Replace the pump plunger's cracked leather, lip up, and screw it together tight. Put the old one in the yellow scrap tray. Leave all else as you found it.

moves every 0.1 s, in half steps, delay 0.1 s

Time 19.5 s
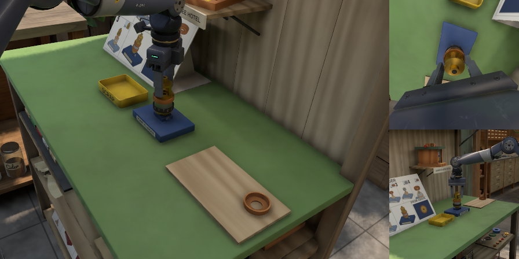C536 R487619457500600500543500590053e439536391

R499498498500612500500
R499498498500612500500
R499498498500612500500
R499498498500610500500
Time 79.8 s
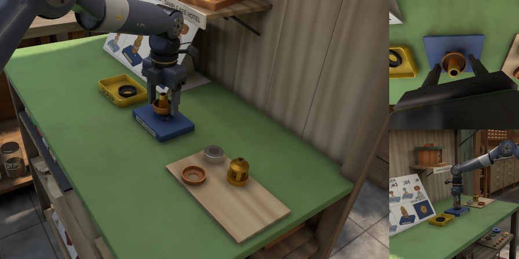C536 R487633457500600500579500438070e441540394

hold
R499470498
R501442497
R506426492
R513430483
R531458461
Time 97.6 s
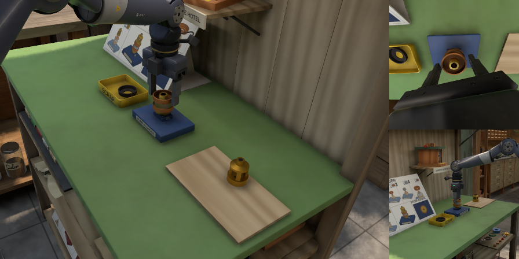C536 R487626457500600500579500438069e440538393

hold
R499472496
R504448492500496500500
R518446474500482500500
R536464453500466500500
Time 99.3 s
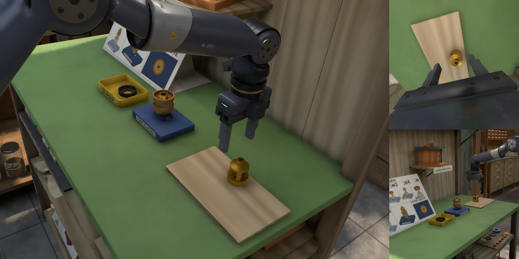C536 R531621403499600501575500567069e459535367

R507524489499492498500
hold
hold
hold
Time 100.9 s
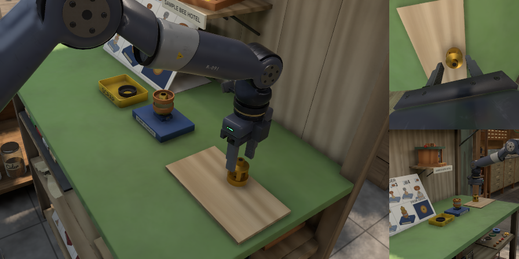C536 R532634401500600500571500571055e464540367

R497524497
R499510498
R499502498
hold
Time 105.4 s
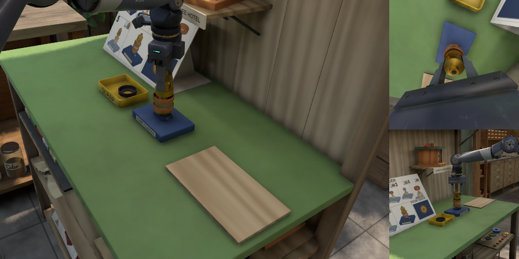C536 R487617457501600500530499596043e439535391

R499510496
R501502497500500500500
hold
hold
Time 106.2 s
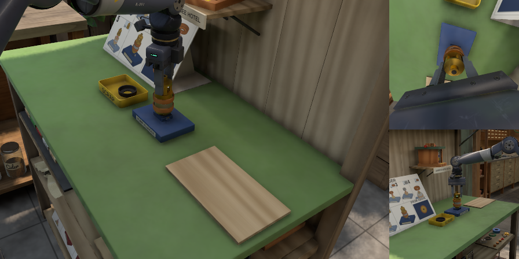C536 R487619457500600500551500586043e439536391

R501500497500606500500
R501500497500608500500
R503500497500610500500
R503500497500612500500
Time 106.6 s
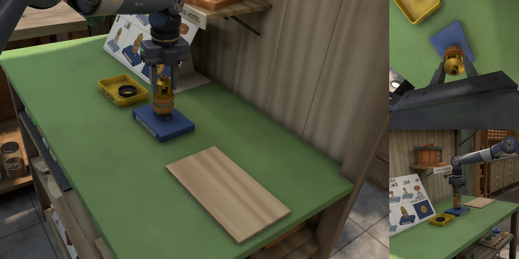C536 R487619457500600500597500523043e439536391

R503500497500610500500
R503500497501610502500
R501500497501612502500
R501500497501610502500
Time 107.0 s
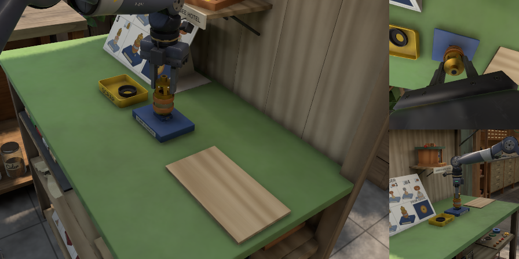C536 R487619457501600500588499453043e439536391

R501500497501610502500
R501500496501610502500
R501500496501610502500
R501500496501610502500
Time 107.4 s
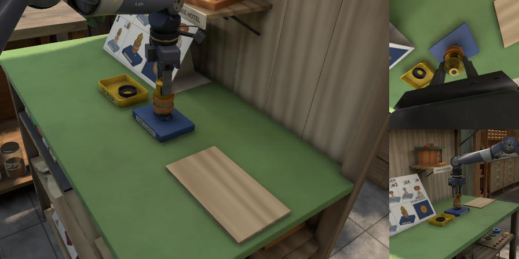C536 R487619457500600500516500401043e439536391

R501500496500612500500
R501500496500610500500
R501500496500608500500
R501500496500602500500
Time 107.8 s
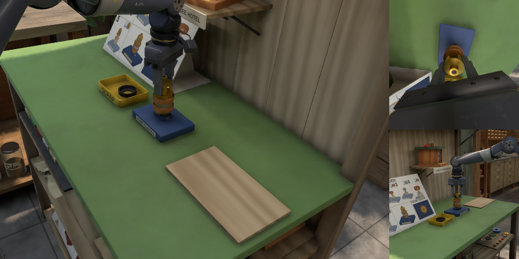C536 R487619457500600500438500422043e439536391

R501500496500564500500
R501500496500524500500
hold
hold
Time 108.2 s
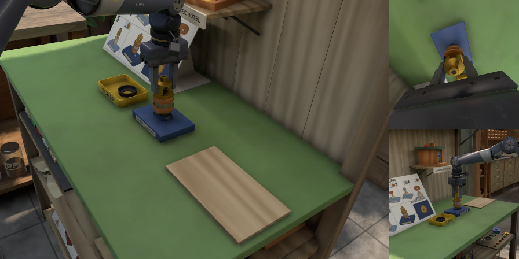C536 R487619457500600500418500442043e439536391

R501502496500500500510
hold
hold
hold
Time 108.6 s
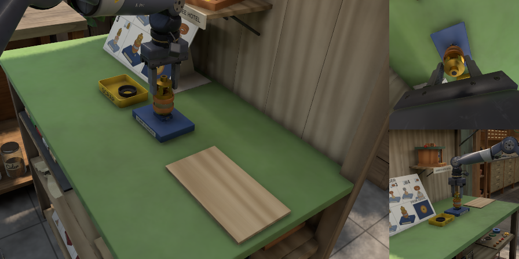C536 R487619457500600500418500442053e439536391

R499498498500492500500
R499498498500454500500
R499496498502412499500
R499496498502392499500
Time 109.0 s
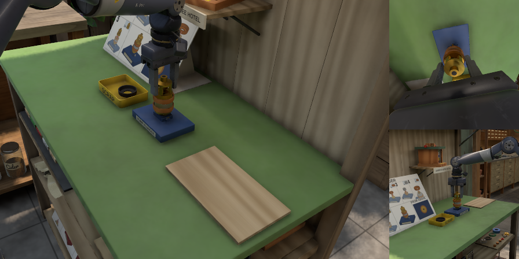C536 R487619457500600500442500418053e439536391

R501496497500388500500
R501498497500388500500
R499498498500388500500
R499498498500388500500
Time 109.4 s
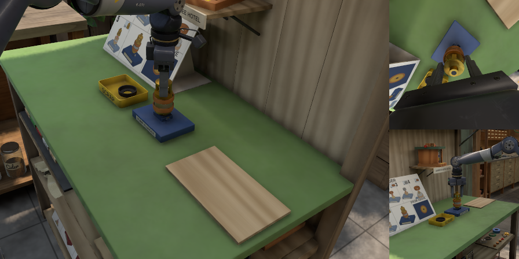C536 R487619457500600500522500403053e439536391

R499498498500388500500
R499498498500388500500
R499498498502388499500
R499498498502390499500
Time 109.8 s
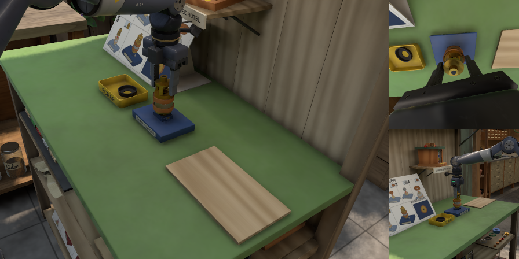C536 R487619457500600500582500443053e439536391

R501498497500388500500
R499498498499388498500
R499500498500390500500
R499498498500388500500
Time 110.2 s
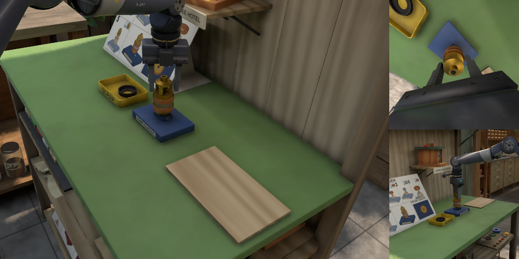C536 R487619457500600500594500534053e439536391

R501500497502388499500
R499498496502390499500
R499498496500396500460
R499498498500434500460
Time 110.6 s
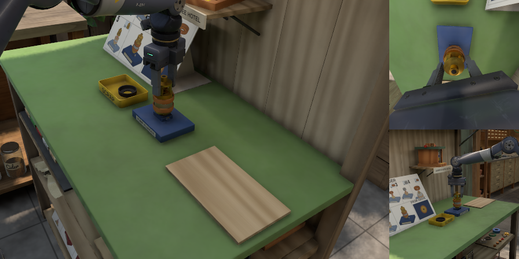C536 R487619457500600500548500588052e439536391

R499498498500478500460
R499498498502498499490
R499498498500508500490
R499498498500546500490
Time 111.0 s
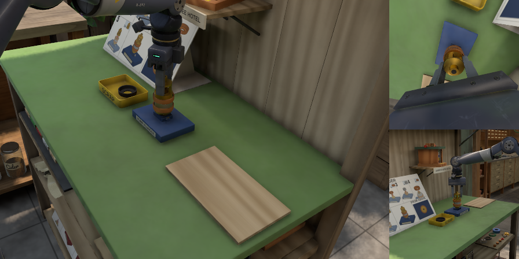C536 R487619457500600500530500595043e439536391

R499498498500588500500
R499498498500610500500
R499498498500612500500
R499498498500612500500
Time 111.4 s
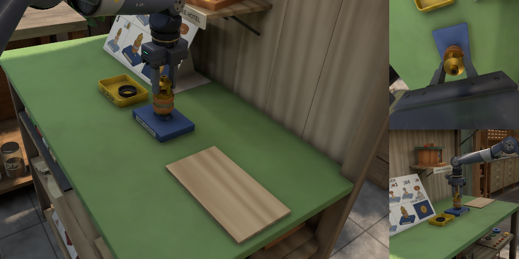C536 R487619457500600500588500548043e439536391

R499498498500612500500
R500498500500612500500
R502498499500612500500
R502498499500610500500
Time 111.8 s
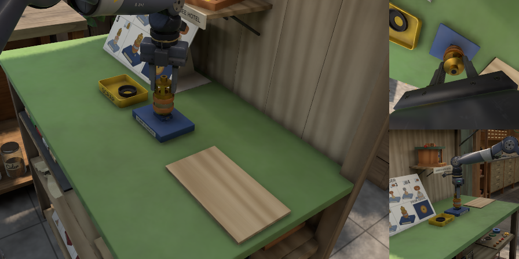C536 R487619457500600500597500477043e439536391

R502498499500612500500
R502498499501614502500
R502498499501614502500
R504498499500610500500
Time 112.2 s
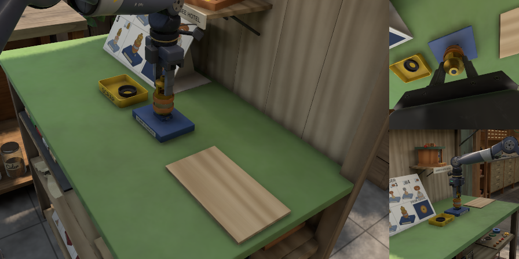C536 R486619457500600500538500407043e439536391

R504498499500612500500
R503498497500614500500
R503498497500612500500
R503498497500610500500
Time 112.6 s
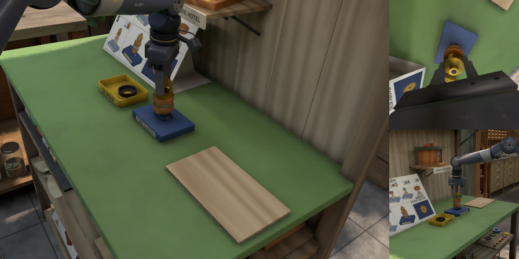C536 R486619457500600500456500410043e439536391

R503498497500604500500
R502498495500566500500
R502498495
hold
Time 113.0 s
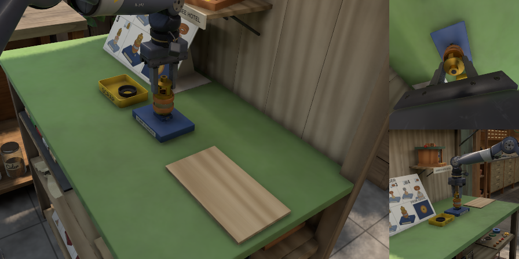C536 R486619457500600500418500443043e439536391

R502498495500500500500
R502498495500500500510
hold
hold
hold
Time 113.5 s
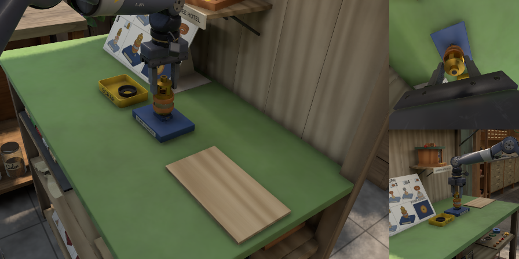C536 R487619457500600500418500443053e439536391

R499498498500492500500
R499498498500452500500
R499498498500410500500
R499500498500392500500
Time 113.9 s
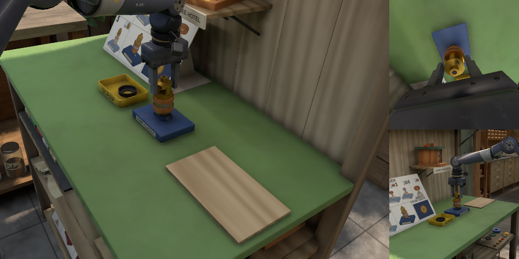C536 R487619457500600500434500425053e439536391

R499500498500388500500
R499498498500390500500
R499498498502388499500
R499498498502388499500
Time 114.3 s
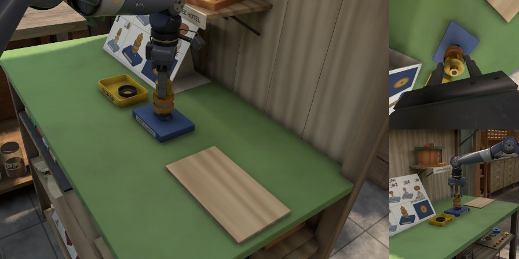C536 R487619457500600500512500401053e439536391

R501498496500388500500
R501498496500388500500
R499498498500388500500
R499498498500388500500
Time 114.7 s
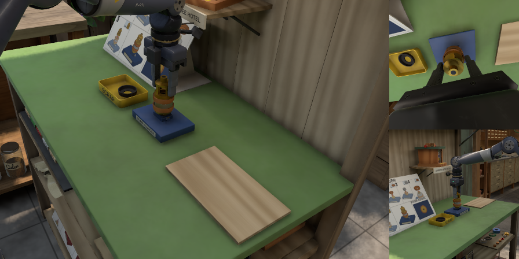C536 R487619457500600500583500444053e439536391

R499498498500390500500
R499498498500388500500
R499498498502388499500
R499500498502388499500
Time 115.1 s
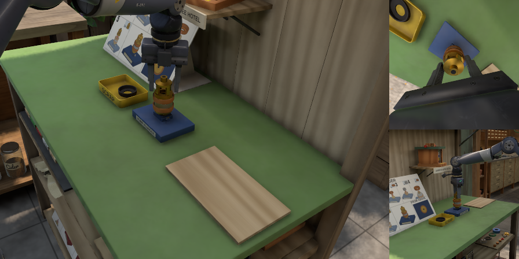C536 R487619457500600500597500524053e439536391

R501498497502388499500
R499498498499390498500
R499498498499398498460
R499498498500434500460
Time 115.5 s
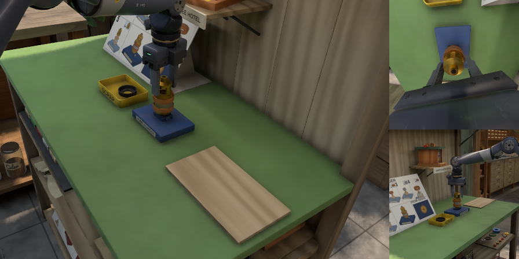C536 R487619457500600500547500588053e439536391

R501498497500476500460
R499498498502496499460
R499498498502510499490
R499498498500548500490
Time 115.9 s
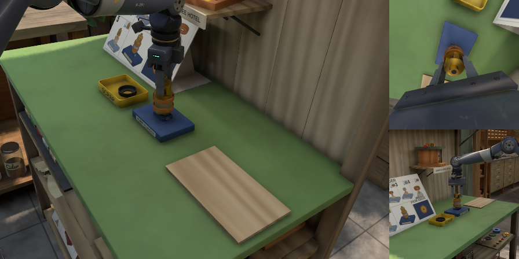C536 R487619457500600500529500596043e439536391

R499498498500588500490
R499498498500608500500
R501498497500612500500
R501498497500612500500
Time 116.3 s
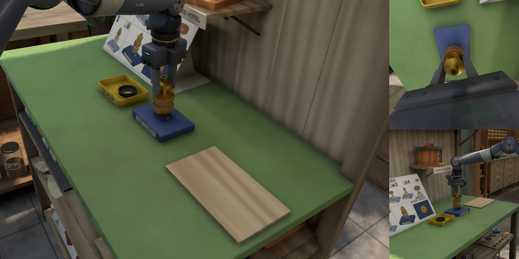C536 R487619457500600500582500558043e439536391

R501498497500614500500
R501498497500612500500
R501498497500612500500
R501498497500610500500
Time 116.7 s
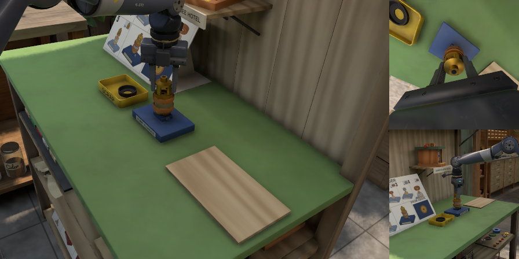C536 R487619457500600500597500476043e439536391

R501498497500612500500
R501498497500612500500
R501498497501612502500
R501498497501612502500
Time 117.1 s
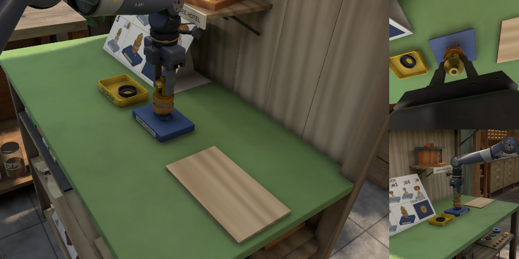C536 R487619457501600500557500418043e439536391

R503498497500612500500
R503498497500612500500
R503498497500612500500
R503498497500614500500
